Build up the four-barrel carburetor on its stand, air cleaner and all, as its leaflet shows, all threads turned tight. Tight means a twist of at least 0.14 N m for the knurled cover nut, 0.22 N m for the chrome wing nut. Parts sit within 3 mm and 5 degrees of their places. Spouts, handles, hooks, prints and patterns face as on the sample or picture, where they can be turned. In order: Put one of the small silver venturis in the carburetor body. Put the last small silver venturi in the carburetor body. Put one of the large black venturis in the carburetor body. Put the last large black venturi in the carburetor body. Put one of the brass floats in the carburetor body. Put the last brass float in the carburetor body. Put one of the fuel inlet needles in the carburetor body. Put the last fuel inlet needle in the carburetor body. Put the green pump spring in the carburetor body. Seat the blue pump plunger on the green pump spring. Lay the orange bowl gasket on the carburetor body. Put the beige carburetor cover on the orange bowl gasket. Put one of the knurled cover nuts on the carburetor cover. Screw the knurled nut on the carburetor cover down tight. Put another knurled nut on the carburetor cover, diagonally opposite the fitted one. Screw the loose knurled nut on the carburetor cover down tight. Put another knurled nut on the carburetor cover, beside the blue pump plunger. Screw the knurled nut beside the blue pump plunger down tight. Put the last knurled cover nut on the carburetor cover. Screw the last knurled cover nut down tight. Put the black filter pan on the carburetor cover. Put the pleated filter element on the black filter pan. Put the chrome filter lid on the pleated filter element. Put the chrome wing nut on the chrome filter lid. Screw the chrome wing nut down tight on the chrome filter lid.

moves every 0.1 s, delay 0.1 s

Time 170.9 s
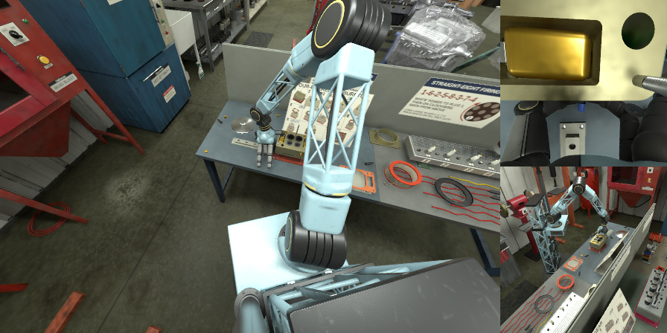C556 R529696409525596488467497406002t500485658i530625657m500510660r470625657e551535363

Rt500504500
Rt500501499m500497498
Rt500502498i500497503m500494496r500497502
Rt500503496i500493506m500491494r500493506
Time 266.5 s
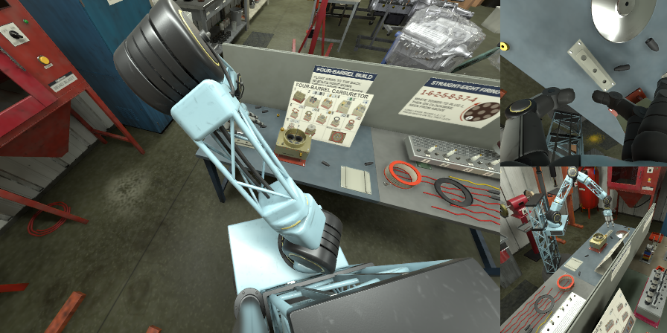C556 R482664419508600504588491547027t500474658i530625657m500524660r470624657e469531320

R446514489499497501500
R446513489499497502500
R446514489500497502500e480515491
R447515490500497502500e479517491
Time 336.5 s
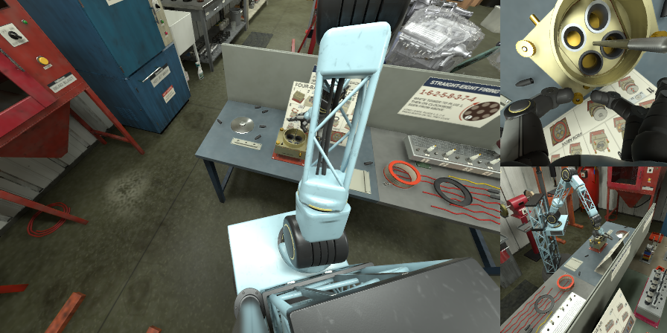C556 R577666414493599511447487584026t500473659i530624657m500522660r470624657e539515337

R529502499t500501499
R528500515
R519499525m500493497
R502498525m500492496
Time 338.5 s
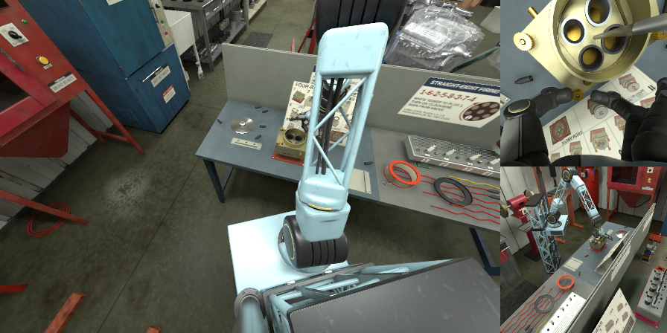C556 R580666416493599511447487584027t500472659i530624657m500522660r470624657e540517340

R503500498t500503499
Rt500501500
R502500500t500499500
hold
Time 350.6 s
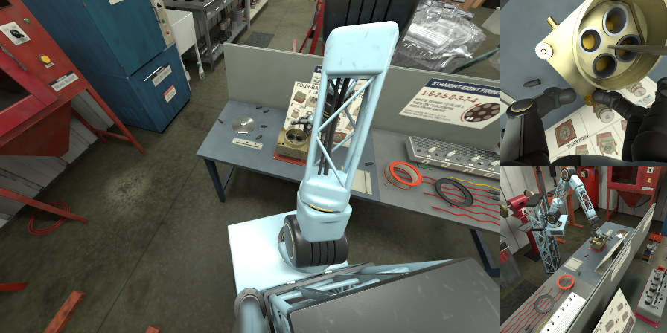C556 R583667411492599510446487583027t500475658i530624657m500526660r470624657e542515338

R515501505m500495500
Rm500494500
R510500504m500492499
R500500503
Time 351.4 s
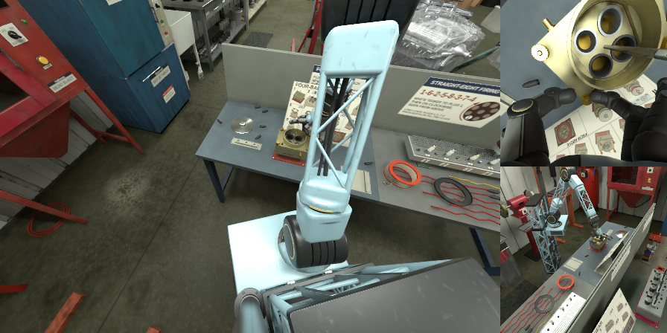C556 R579667411493599511447487584021t500476658i530624657m500520660r470624657e540515336

R499500501m500502500
R499498500
R500494500
R501488500500501500500
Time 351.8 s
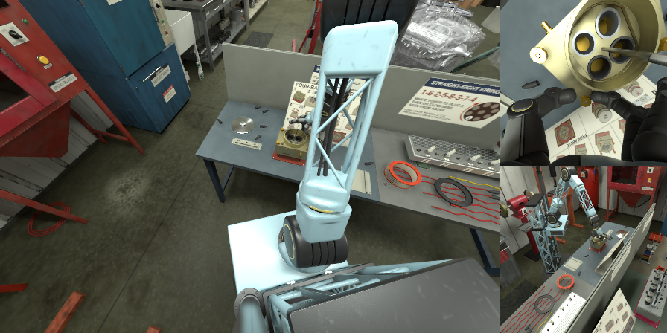C556 R579666411493599511447487584023t500476658i530624657m500522660r470624657e539515336

R500480500499505500500
R500472500499510500500
R499464501499514500500e487490479
R497460501498517501500
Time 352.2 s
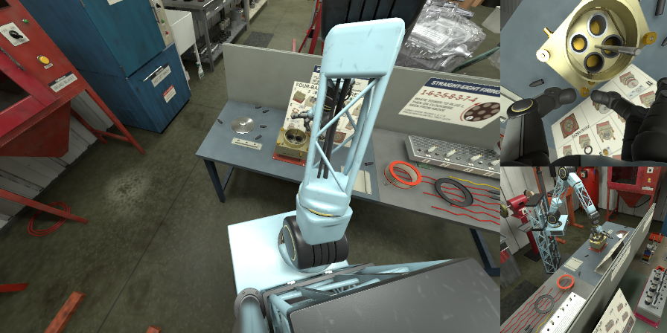C556 R579657411494599511456488589023t500476658i530624657m500522660r470624657e538512331

R492459503498519501500
R489461505498520501500
R482464509498520501500
R475472511498519501500
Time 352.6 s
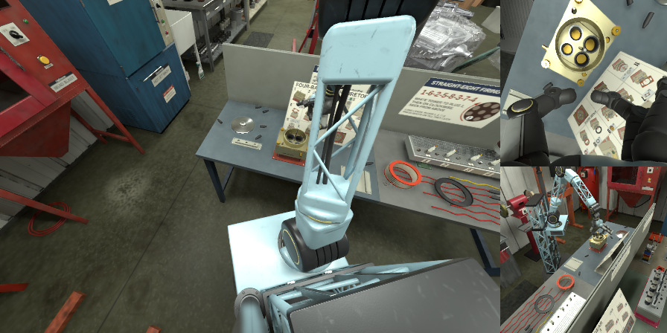C556 R575639413496599510485489598023t500476658i530624657m500522660r470624657e532508320

R468483515498519501500
R464494516498519501500
R462504518499519501500
R463511517499519501500e475509513
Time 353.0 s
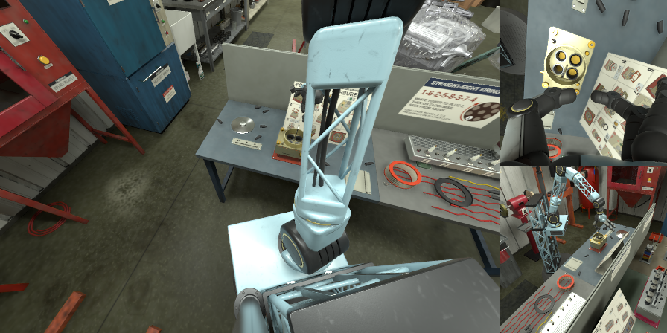C556 R561635419497600509512492599023t500476658i530624657m500522660r470624657e525508320

R467518515499519501500
R469525514499519502500
R476532511500520502500
R482536508500520502500
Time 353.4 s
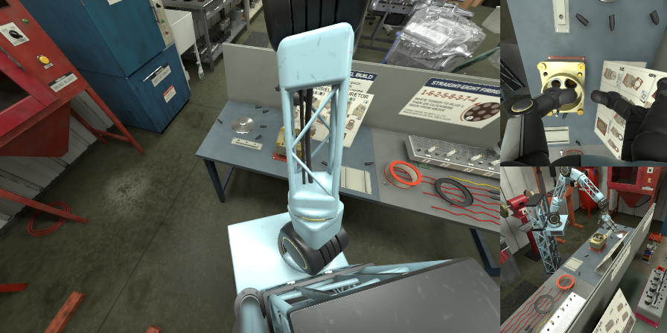C556 R548645425498600508539493592023t500476658i530624657m500522660r470624657e515514328

R488537505500519502500
R493536503500518502500
R497530500500513501500
R499524500501508501500
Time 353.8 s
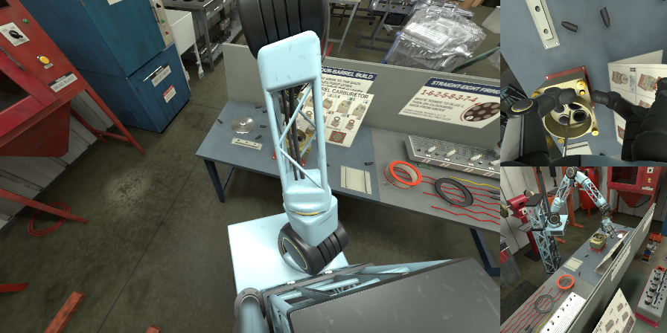C556 R545658427498600508559495580023t500476658i530624657m500522660r470624657e510519335

R499515500
R501509500e496504505
R501503500500500500500e496503502
hold
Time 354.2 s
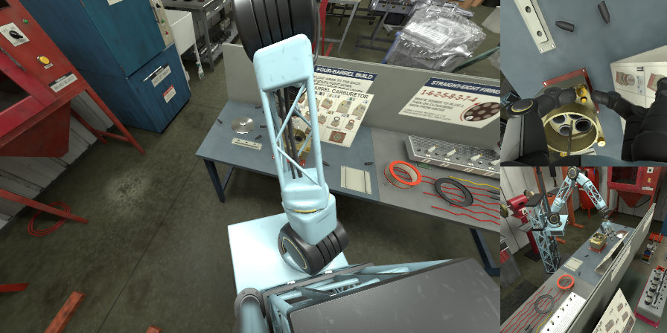C556 R545664427497600509563495578023t500476658i530624657m500522660r470624657e508522339

R500500500
hold
hold
hold
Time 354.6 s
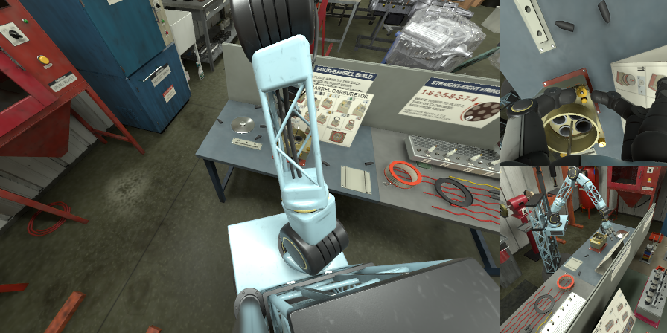C556 R545664427497600509563495578023t500476658i530624657m500522660r470624657e508522339

hold
R499500500
hold
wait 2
R493505503
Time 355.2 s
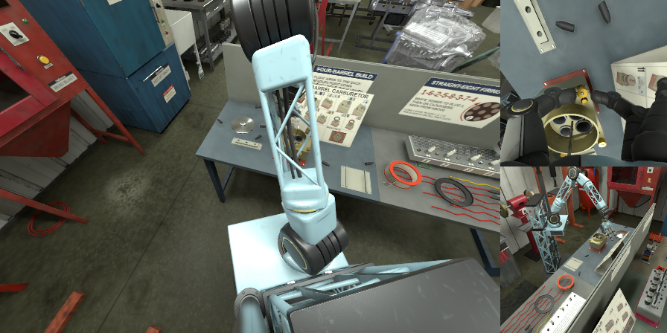C556 R544664427497600509563495578023t500476658i530624657m500522660r470624657e508522339

R486510505
R482509502
R484503495
hold
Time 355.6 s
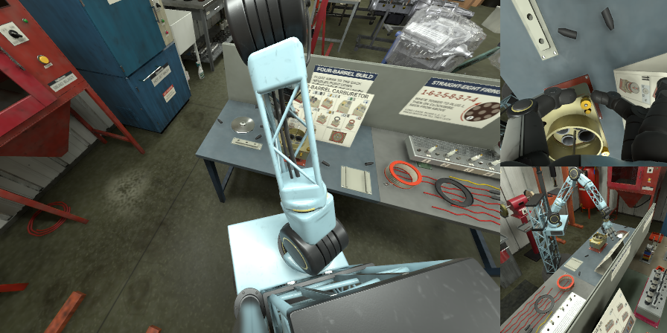C556 R539667428497600509563495577023t500476658i530624657m500522660r470624657e506524340

R501500497
R513500494
R521500487
R518499488
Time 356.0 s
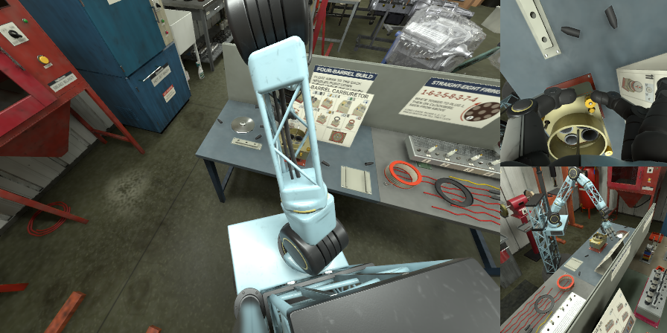C556 R540666425497600509562494578023t500476658i530624657m500522660r470624657e507522338

hold
R515502491
R515502491499503500500
hold
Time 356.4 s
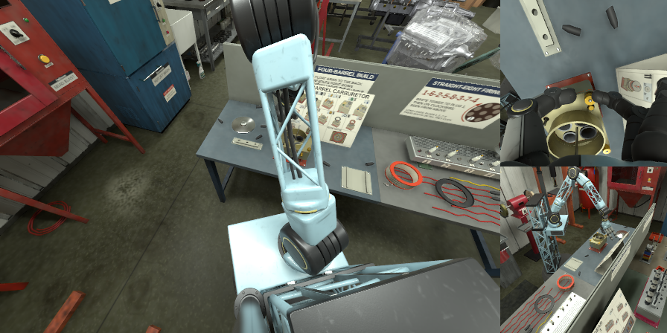C556 R542666425497600509561494579026t500476658i530624657m500525661r470624657e508521338

R513503491
hold
R499502499
R497500500500500500500
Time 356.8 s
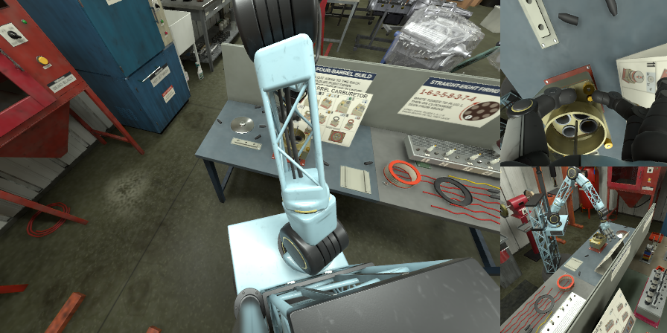C556 R545667423497600509563495577024t500476658i530624657m500524660r470624657e509521339

R496500501
R496500501
hold
R497499505
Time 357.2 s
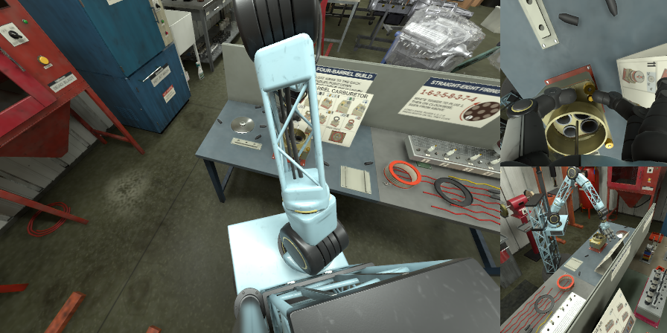C556 R545666423497600509563495577025t500476658i530624657m500524660r470624657e509521338

R497497511
R497497513
R500498508
hold
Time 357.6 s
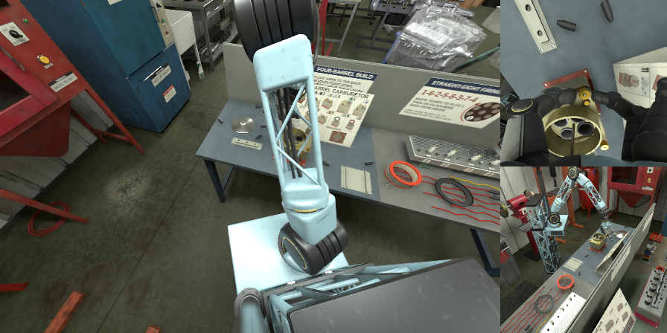C556 R544666426497600509563495578023t500476658i530624657m500523660r470624657e508522339

hold
hold
R500493500
R500484500
R501472499500502500500
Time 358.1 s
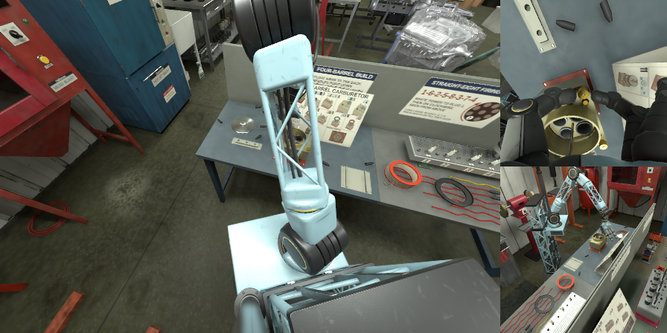C556 R544664426497600509563495578023t500476658i530624657m500522660r470624657e509521338

R502463497499503499500e498488479
R507455491499504499500e501484472
R513452484499505499500e506481467
R522456474499506499500
